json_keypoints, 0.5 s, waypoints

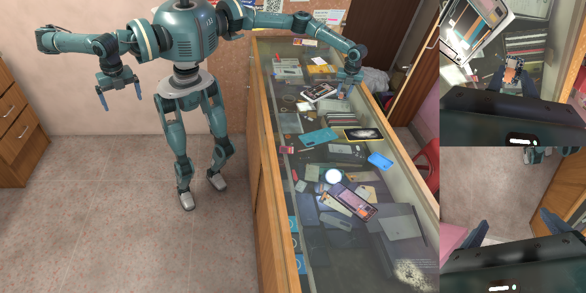R 283 -386 262, 0 0 -100, 0 100 0, 110. L 487 570 59, -1 0 -100, 76 65 0, 35. Base. Camera 1176 -501 882, -61 34 -72, 51 86 -2
{"right": {"points": [282.6, -385.3, 382.1, 282.8, -450.6, 262.3, 282.8, -320.6, 262.0]}, "left": {"points": [488.3, 569.6, 179.3, 508.5, 587.9, 59.2, 466.4, 552.4, 59.3]}, "base": [0.0, 0.0, 0.000]}

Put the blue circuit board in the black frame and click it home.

{"right": {"points": [285.2, -386.9, 380.9, 285.2, -451.8, 260.9, 285.1, -321.8, 260.9]}, "left": {"points": [490.9, 568.0, 178.8, 508.8, 585.4, 58.7, 469.9, 552.5, 58.9]}, "base": [-4.7, 2.7, 0.007]}
